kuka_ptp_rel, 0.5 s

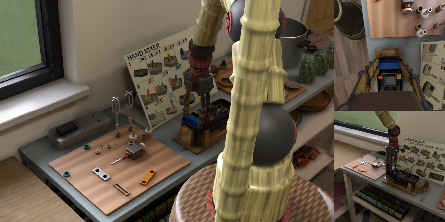R joints 42 40 31 73 1 35 -129, 505 -431 114, 0 1 -100, 100 -7 0, 67. Torso joints 378. Base. Camera -300 695 1038, 53 -64 -55, -75 -66 5

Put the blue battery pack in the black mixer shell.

PTP_REL {A1 -0.01, A2 -1.20, A3 0.23, A4 0.94, A5 -0.06, A6 -0.41, A7 0.56}
GRIP(81.7)
